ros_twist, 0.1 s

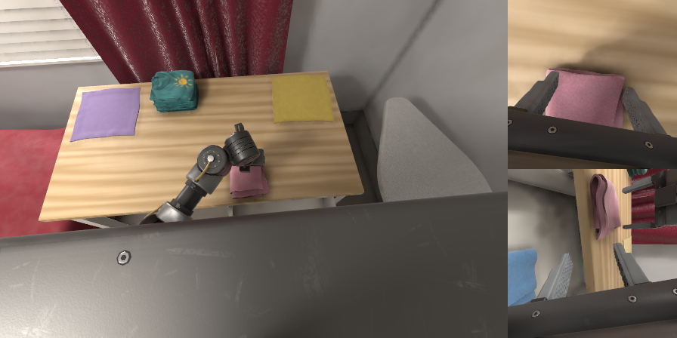R 213 -83 906, 89 22 -41, 39 13 91, 56. L 446 -15 909, 25 -6 -97, -14 -99 3, 86. Base. Camera 109 -5 1616, 40 -4 -91, -9 -100 0

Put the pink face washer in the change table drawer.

right_twist: {linear: {x: 0.033, y: 0.020, z: -0.022}, angular: {x: 0.04, y: -0.09, z: 0.00}}
right_gripper: {position: 0.056}
left_twist: {linear: {x: -0.037, y: 0.024, z: -0.001}, angular: {x: 0.00, y: -0.04, z: -0.09}}
left_gripper: {position: 0.086}
cmd_vel: {linear: {x: 0.000, y: 0.000}, angular: {z: 0.00}}
